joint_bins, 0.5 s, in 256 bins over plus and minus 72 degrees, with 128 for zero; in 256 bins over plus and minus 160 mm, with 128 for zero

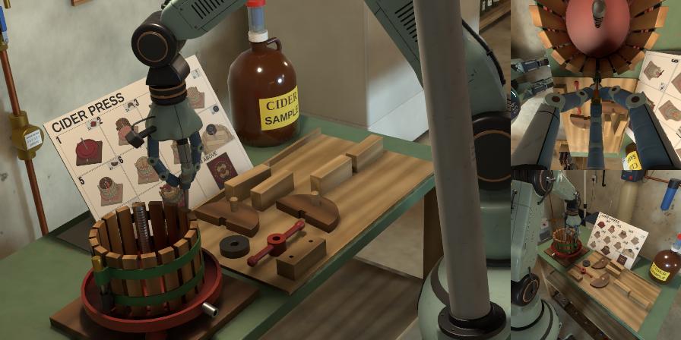R joints -24 19 98 -5 57 56, 439 196 216, -1 -2 -100, 87 -48 0, 11, tips 0 -12 146, 12 7 146, -13 8 146. Torso joints 270. Base. Camera -475 1050 865, 58 -67 -46, -78 -62 -8

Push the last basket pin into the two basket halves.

128 130 129 128 125 128 0 128 128 128 128 128 128 128 128 128 128 128 128 128
